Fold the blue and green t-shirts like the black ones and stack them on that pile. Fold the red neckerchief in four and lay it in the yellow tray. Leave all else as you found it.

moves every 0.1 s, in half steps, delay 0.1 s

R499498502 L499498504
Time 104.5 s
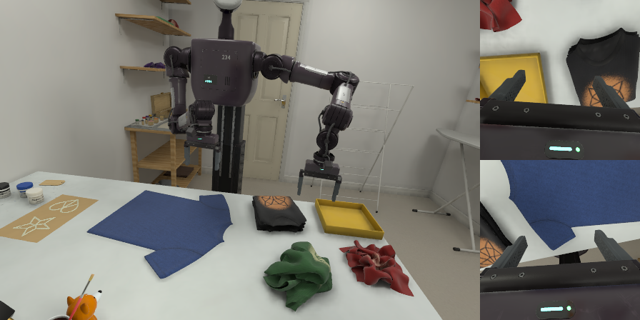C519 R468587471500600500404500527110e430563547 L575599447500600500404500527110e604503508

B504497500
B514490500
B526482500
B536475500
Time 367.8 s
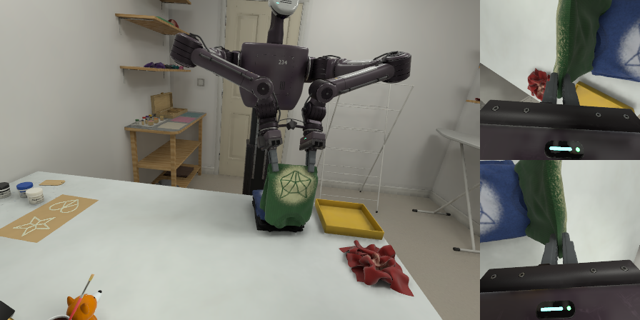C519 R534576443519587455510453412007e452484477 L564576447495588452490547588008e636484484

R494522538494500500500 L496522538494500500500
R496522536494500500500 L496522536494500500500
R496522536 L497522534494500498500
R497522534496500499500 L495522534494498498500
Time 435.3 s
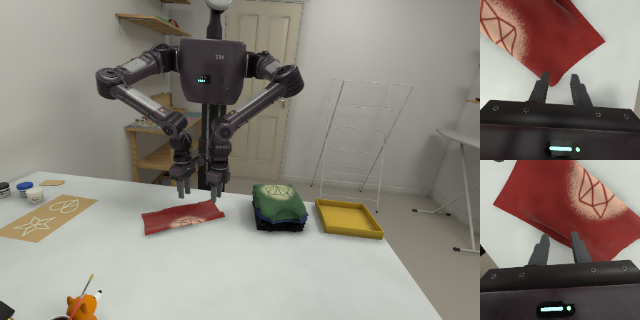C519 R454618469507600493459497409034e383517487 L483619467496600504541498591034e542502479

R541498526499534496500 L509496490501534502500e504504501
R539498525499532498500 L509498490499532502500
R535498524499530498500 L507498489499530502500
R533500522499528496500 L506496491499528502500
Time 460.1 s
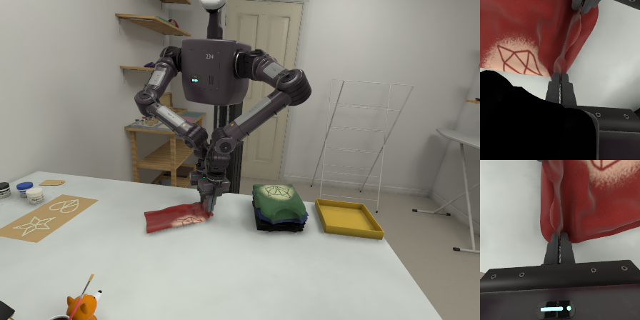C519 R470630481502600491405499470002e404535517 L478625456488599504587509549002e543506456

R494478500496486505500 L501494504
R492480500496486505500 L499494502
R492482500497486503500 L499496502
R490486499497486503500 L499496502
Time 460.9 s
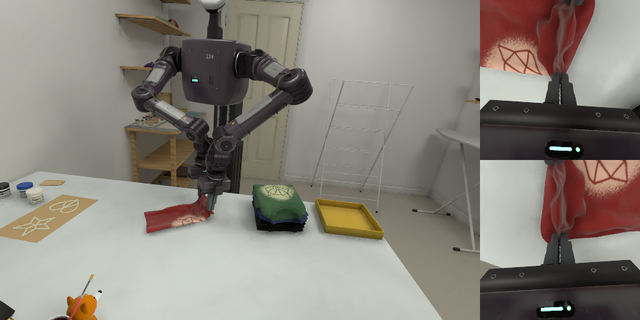C519 R466624480497599487413491451002e402531515 L479623456488599504587509549002e544505456

hold
hold
R496492501 L496492501
R492486500 L492486498
R490484499 L490484497
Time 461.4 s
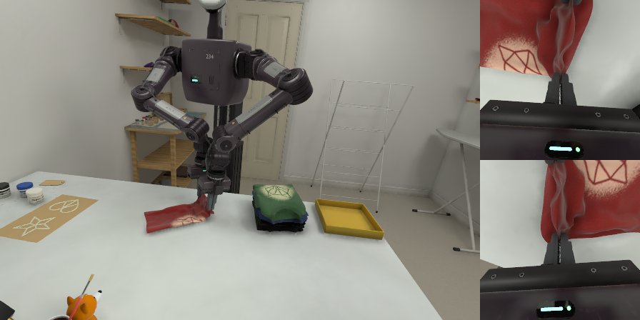C519 R466623480497599487414491451002e402530514 L479623456488599504586509549002e544505456

R490484499 L490484499
R490482497 L488482499
R490482497 L488480497
R486482496 L486480496
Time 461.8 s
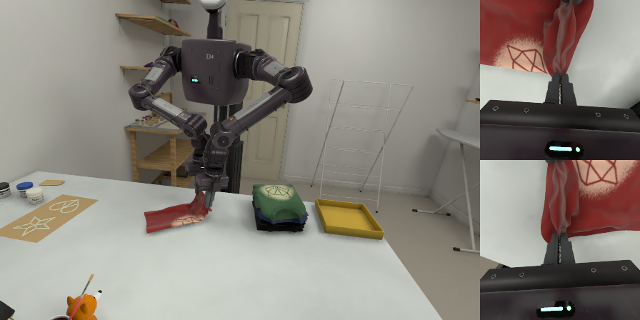C519 R464620479497599487413491451002e400529514 L476619455488599504587509549002e543504455

R485482496e487484494 L485482496
R485480496501500498500 L483482495501500498500
R483480495 L479480492
R479482492501500498500 L477480492501500498500
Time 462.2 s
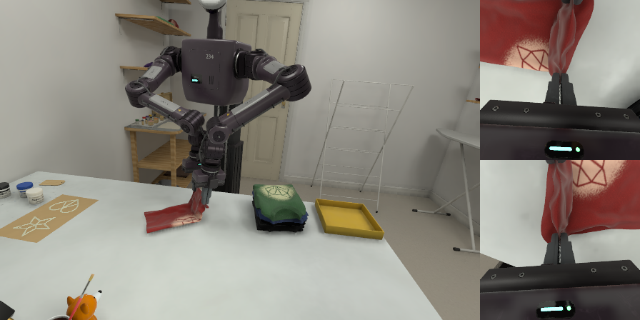C519 R461616478498599487413492451002e396526513 L473616453488599504587508549002e541502454

R479482492501500496500 L477480492501500496500
R477482492 L477482492501500496500
R475484491501500498500 L475486491501500496500e470490490
R475488491503500497500 L474488491
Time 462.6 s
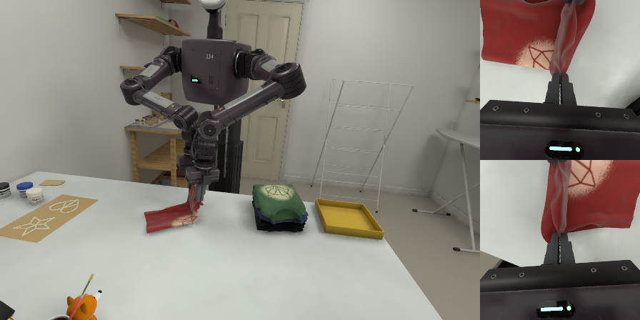C519 R456612476500599488413494451002e392524514 L468612451491599505587506549002e537501453

R472490490504500495500 L472490488501500496500
R470492488502500494500 L470492488504500495500
R472494490502500494500 L468492487504500495500
R472496490504498495500 L468494489504500495500
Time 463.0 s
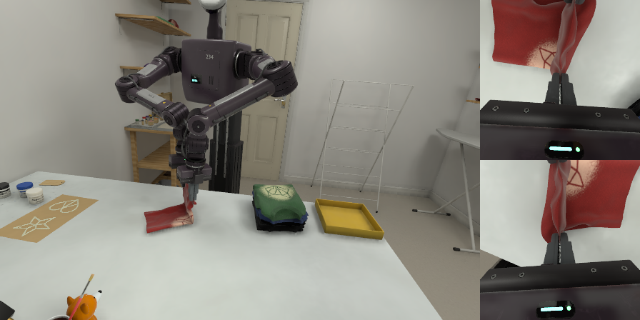C519 R450610472504599490413498451002e385522516 L461610447494600507587502550002e526500450

R472500490504498495500 L470500490502500494500
R470504490504500495500 L472506490502500494500
R472508490502500494500 L472508490504500495500
R472512490502500494500 L472510488504500495500
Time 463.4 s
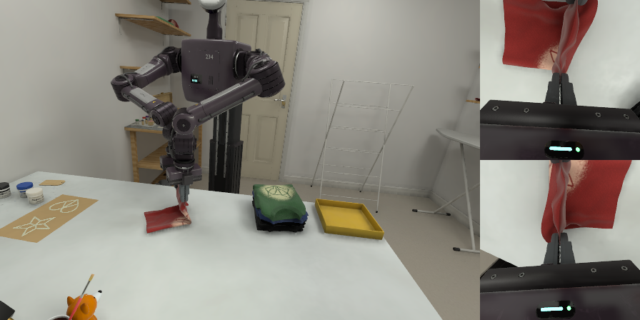C519 R444610470507599492413503450002e382522518 L455610445498600509587498550002e519501450

R474514491504500495500 L472512488502500494500
R475514491504500495500 L474514491501500496500
R477516492501500496500 L475516491501500496500
R479518492501500496500 L475516491501500496500
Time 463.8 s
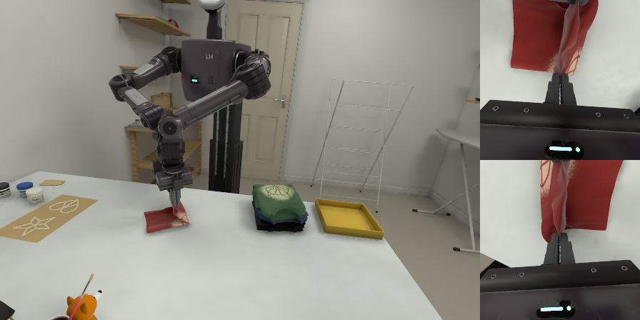C519 R438613467511599495414507450002e379522519 L449613442501599511587493550002e509504451

R479518492501500496500 L477516492501500496500
R479518492501500496500 L479518492501500496500
R481518495 L481518493
R483518495501500498500 L483518493501500498500
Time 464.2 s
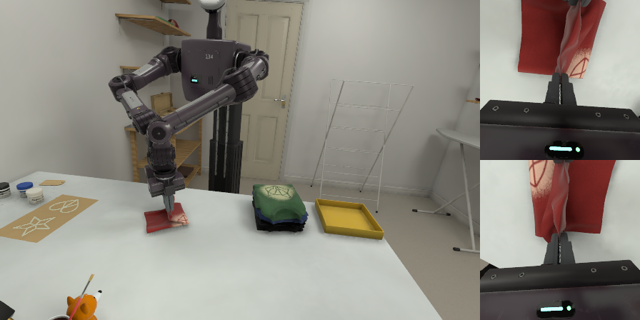C519 R434618465514599496414510450002e378523521 L444617439505599513586490549002e499507453

R483518493501500496500 L485518494501500496500
R485516494 L483516493501500498500
R486516496e510498492 L485516494
R488514497 L489516495501500498500
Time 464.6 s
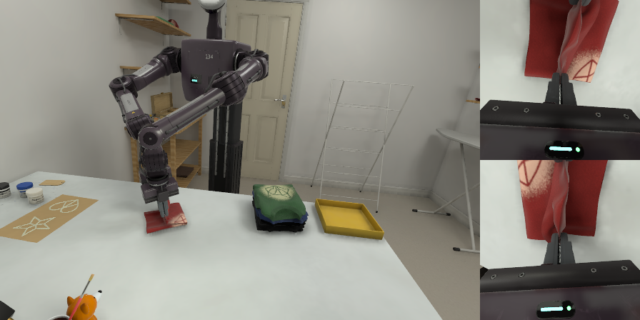C519 R429622463516599497414513451002e379524521 L439622437506599514586488549002e489512458

R489514495501500498500 L488514497
R488514497 L488512499
R490512497 L490512497
R492510498 L492512498
